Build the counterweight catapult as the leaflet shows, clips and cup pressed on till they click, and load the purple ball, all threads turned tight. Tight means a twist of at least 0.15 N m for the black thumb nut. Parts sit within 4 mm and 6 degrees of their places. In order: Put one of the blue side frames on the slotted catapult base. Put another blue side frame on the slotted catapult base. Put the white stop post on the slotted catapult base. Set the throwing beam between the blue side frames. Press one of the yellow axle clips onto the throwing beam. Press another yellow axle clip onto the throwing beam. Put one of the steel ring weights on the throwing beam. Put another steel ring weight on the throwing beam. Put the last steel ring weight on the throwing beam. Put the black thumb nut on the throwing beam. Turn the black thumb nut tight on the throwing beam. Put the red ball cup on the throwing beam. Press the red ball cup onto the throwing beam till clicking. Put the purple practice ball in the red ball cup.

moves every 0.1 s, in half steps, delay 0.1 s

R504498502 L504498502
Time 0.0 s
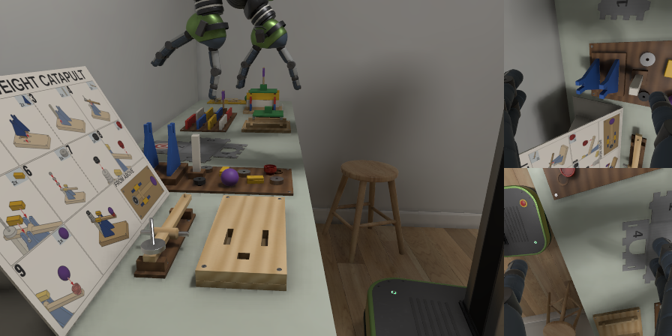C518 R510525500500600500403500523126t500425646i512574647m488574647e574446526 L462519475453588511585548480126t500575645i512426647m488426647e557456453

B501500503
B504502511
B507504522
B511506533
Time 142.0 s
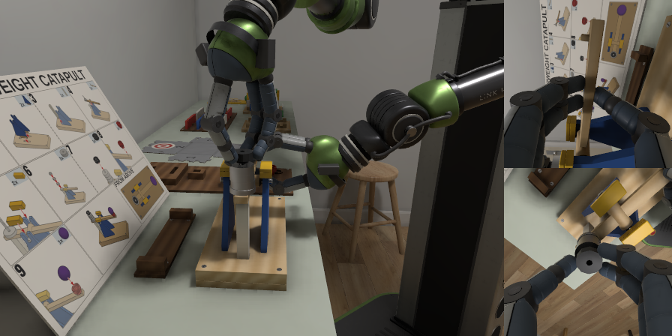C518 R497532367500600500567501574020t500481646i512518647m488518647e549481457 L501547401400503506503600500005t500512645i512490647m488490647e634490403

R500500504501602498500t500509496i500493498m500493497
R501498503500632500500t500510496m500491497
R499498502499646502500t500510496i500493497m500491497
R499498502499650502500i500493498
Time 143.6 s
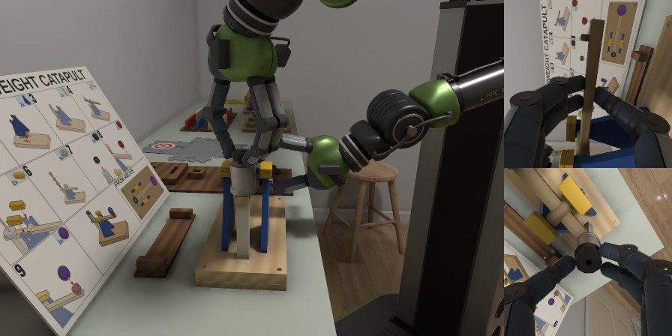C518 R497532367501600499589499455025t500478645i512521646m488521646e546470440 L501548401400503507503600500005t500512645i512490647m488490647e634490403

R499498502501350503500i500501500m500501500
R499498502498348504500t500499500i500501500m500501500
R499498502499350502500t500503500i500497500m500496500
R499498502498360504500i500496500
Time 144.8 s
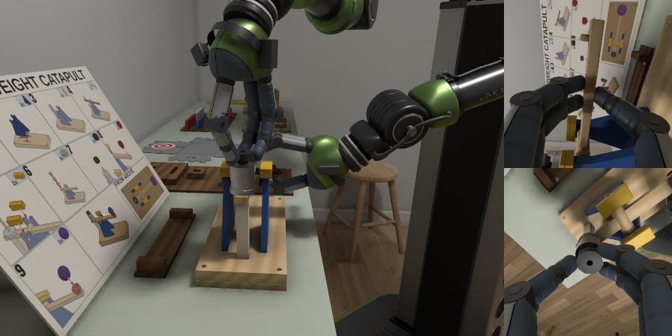C518 R497532367499600500560501580019t500482645i512518647m488518647e549481458 L501547401400503506503600500005t500512645i512490647m488490647e634490403

R501498503500508500500
R501498503500524500500t500508498
R501498503501554498500
R501500503501592498500t500508497m500491497
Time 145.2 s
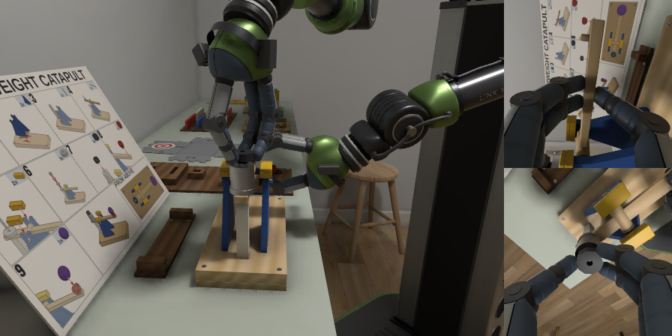C518 R497532367500600500568500574019t500482645i512517647m488518647e549481457 L501548401400504506504600500005t500512645i512490647m488490647e634490403

R501500503501622498500
R501500503500642500500t500509497
R498498504499650502500
R500498504500652504500
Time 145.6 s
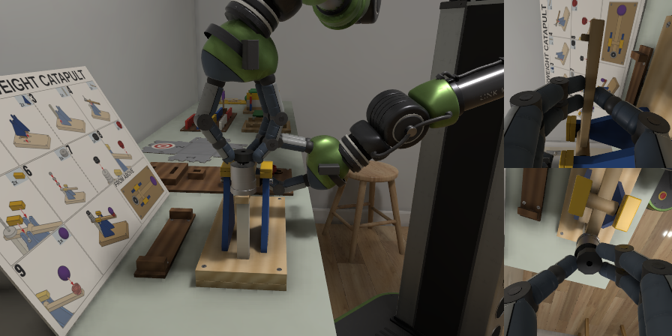C518 R497532368502600500599498513019t500482645i512517647m488518647e548477449 L501548401400503506503600500005t500512645i512490647m488490647e634490403

R501498503501652503500t500510497i500493497m500491497
R501498503501652503500m500490497
R501498503501646503500
R500498504502636501500
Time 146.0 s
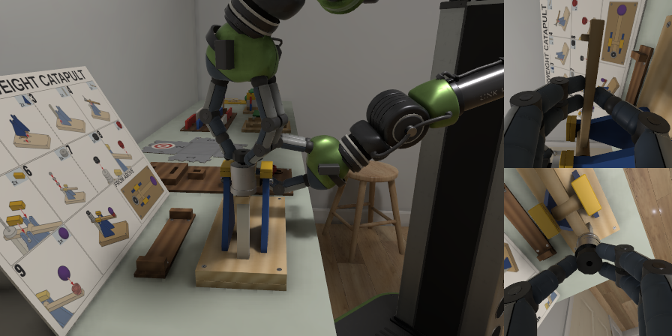C518 R497533368500600499577499437018t500482645i512516646m488517647e544468436 L501547401400503506503600500005t500512645i512490647m488490647e634490403

R500496504502598501500t500505498i500497499m500495499
R500496504502544501500t500501500i500500501m500501500
R501498503500478500500t500498500i500501500m500502500
R499498502500420500500t500497500i500502500m500502500
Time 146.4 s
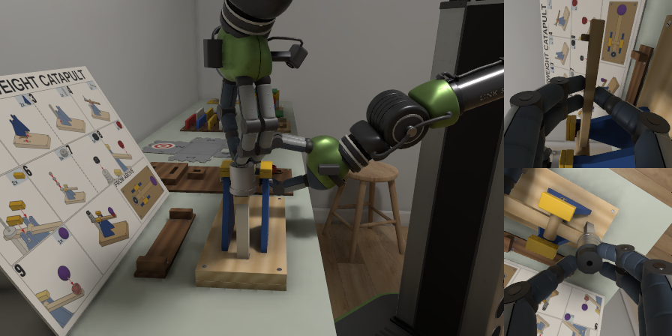C518 R497532368500600500550500413021t500480645i512518647m488519647e540462431 L501548401400503506503600500005t500512645i512490647m488490647e634490403

R500500500500380500500t500497500i500503500m500503500
R500498500500360500500t500498500i500503500
R499498502500352500500
R498498504499350502500
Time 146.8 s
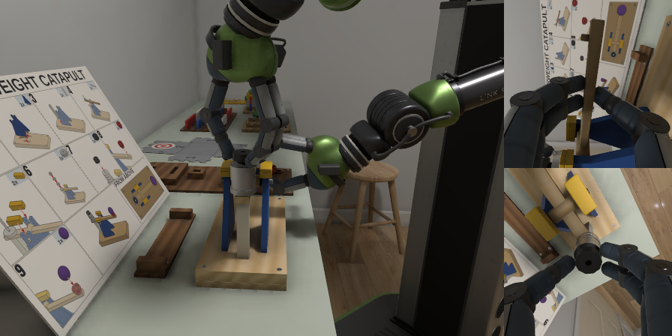C518 R497533367501600500593499464027t500477645i512521647m488522647e546471441 L501548401400503506503600500005t500512645i512490647m488490647e634490403

R498498504499348502500i500501500
R501498503498348504500t500499500i500501500
R502496501498354504500t500505500i500495500m500494499
R500496500497366503500t500505500
